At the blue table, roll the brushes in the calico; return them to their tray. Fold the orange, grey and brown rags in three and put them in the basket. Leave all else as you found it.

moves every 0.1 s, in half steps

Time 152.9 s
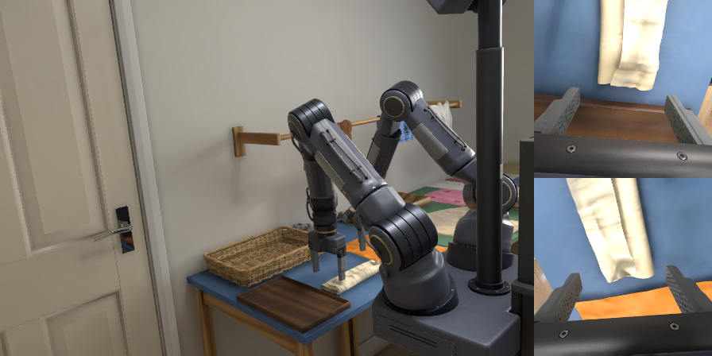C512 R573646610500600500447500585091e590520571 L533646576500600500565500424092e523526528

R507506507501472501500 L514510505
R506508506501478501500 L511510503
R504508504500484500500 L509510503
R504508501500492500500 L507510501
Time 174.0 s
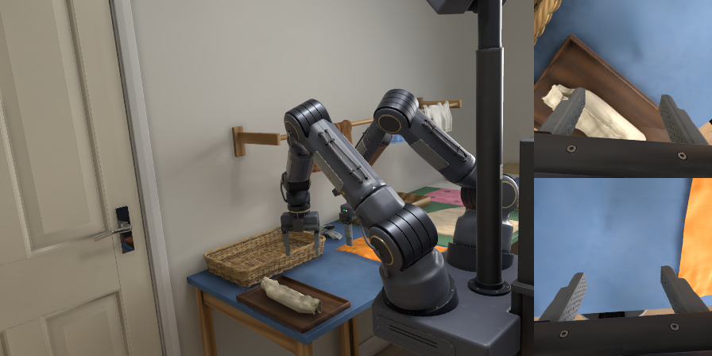C512 R562632607500600500576500565080e579526546 L515632588500600500598500479080e521526525

R505496527 L514498500500466500500
R503498525 L514498500500468500500
R505498524 L513496501500468500500
R505498524 L511496500500468500500
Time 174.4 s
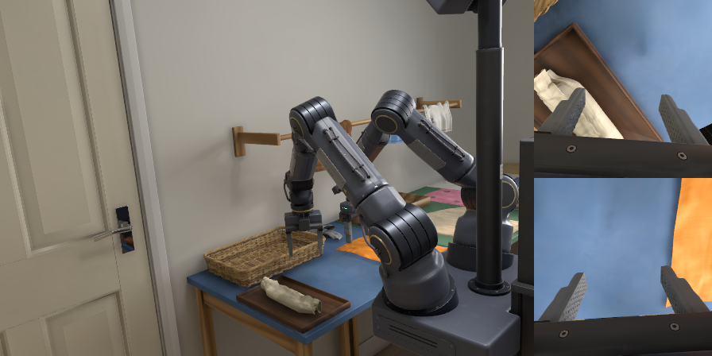C512 R562632612500600500576500564080e579526551 L517632588500600500600500503080e524524527

R503496523 L511496500500470500500
R503498520 L511496500500472500500
R503498517 L511498500500474500500
R503498517 L511498500500478500500
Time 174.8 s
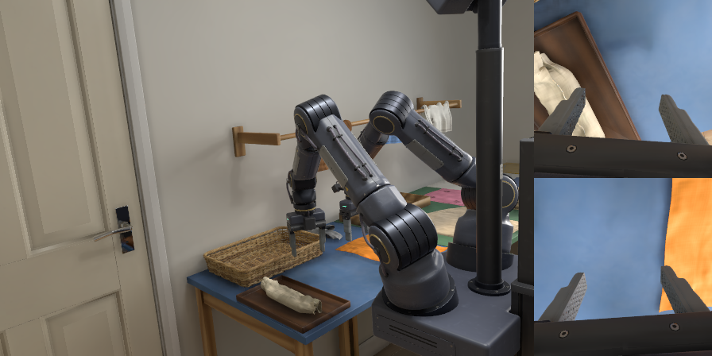C512 R562631617500600500576500565080e578527554 L519631588500600500597500523080e527523527

R502498516 L508498500500480500500
R502498513 L507498498500484500500
R502498510 L507498498500486500500
hold
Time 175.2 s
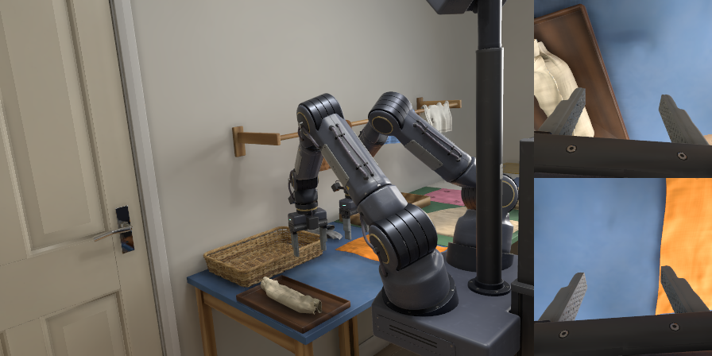C512 R563631619500600500576500565080e578527557 L521631588500600500594500534080e528523528

hold
hold
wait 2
B500497500
B499489500
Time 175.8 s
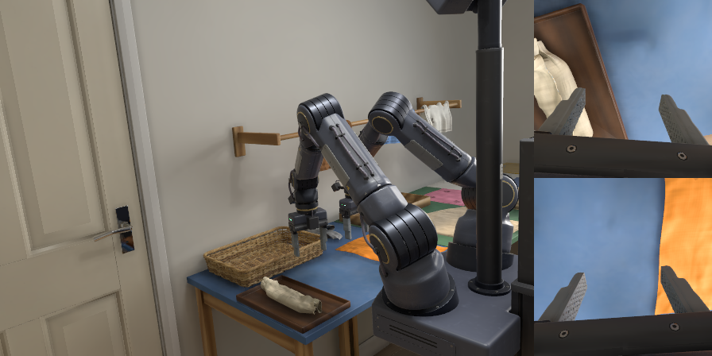C512 R563631620500600500576500565080e578527557 L521631589500600500594499534080e529523528

B498476500
B497463499
B496453499
B495444499
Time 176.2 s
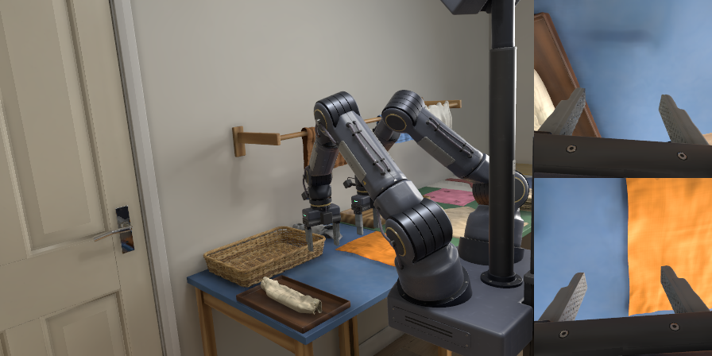C512 R576631629500600500577500564080e589527565 L534631598500600500594499534080e540523536

B495437499
B494434499
B494433499
B494436499
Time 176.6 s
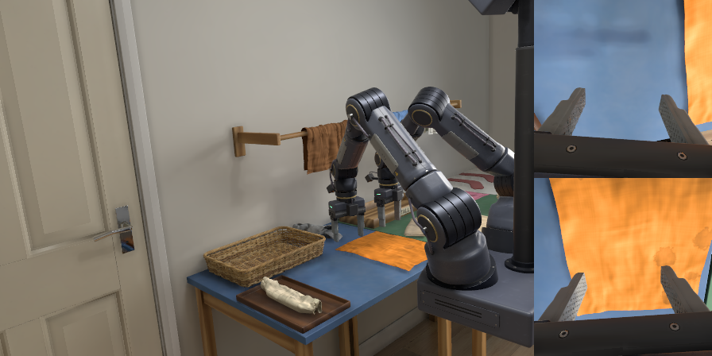C512 R597631644500600500577500564080e612527581 L555631613500600500594500533080e562523552

B495439499
B495444499
B496455499
B497465499
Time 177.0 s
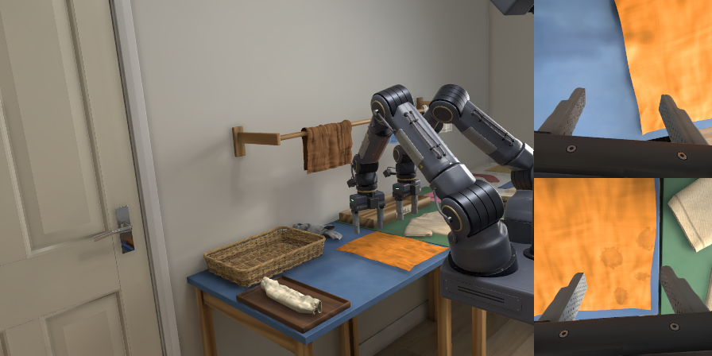C512 R618631658500600500577500564080e631527594 L576631628500600500594500533080e581523566

B498477499
B499489500
hold
hold
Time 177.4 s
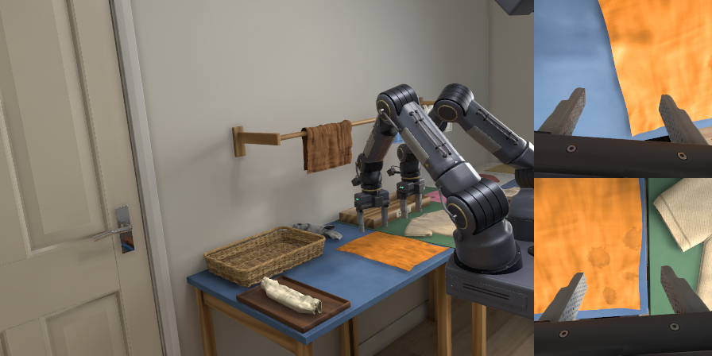C512 R621631660500600500577500564080e636527598 L578631630500600500594500533080e586523569

hold
hold
R488514521503500503460 L489514520503492503460
R470528543506500506460 L473528540506482506460
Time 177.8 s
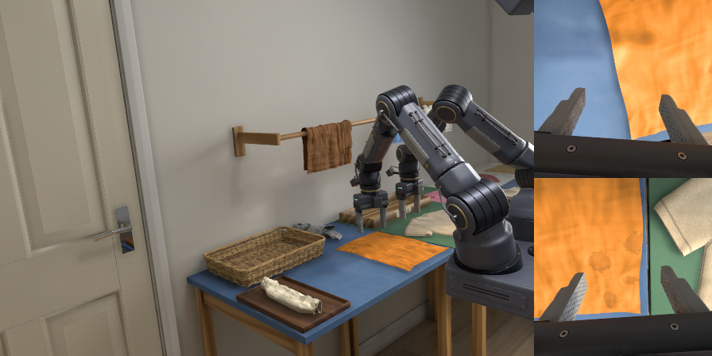C512 R619633663499600501577500564080e635528599 L577633632499600501593500537080e586523570

R457542562507500507460 L462542557509474505460
R455544567509500508500e473550549 L459544563510472507500
R451546572510500507500 L456548566510472507460
R449546570510500507464 L455546567510474504472
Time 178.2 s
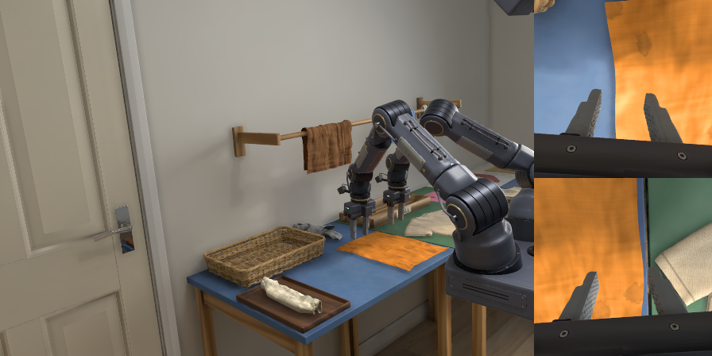C512 R609643678495600507577500564046e630538609 L568643646494600507584501554040e586533581

R449546568 L455546565509478503500
R453540563 L459540560504486501500
R453538560496500499500 L459538557497490497500
R455536556491500495500e490592565 L460536556491494492500
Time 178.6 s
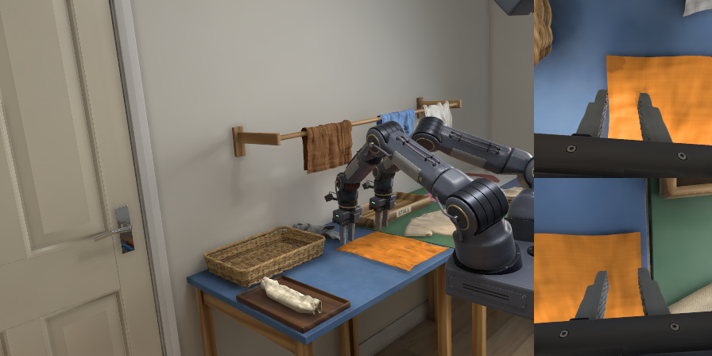C512 R598651691495600506577500564032e626552621 L558651658494600506578500563032e583548590

R461530549489500492500e497596567 L466532547490496490500
R470522537490498490500 L474522536490498490500
R483510520494500494500 L485510519
hold
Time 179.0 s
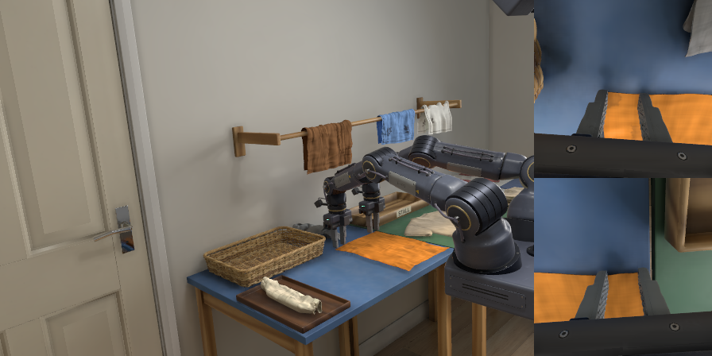C512 R593656698501600500577500564032e627568632 L554656665500600500577500564032e580568596

hold
hold
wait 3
R500498497 L500498497
hold
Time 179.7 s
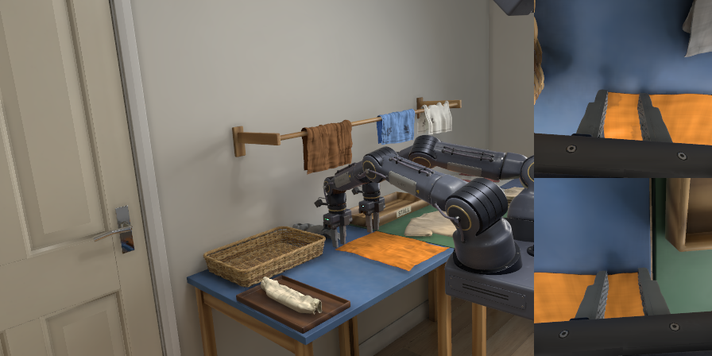C512 R593656697500600500577500564032e627568632 L554656665500600500577500564032e580568596

hold
hold
R501502499 L500502497
R501506499 L500506497
R500510500 L501508499
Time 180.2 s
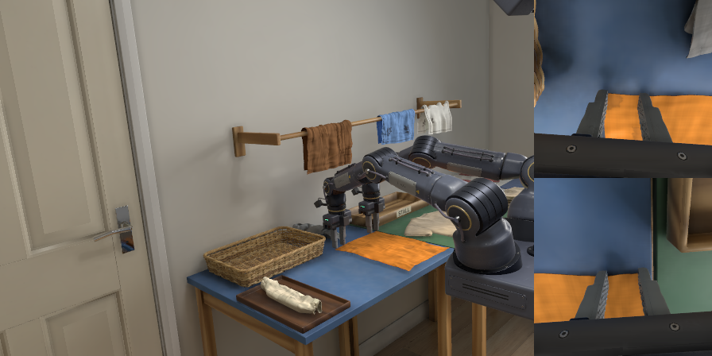C512 R593657697500600500577500564032e627569632 L553657665500600500577500564032e580569596

R500510500 L501510499
R501510499 L503510497
R501506499 L501508496
hold
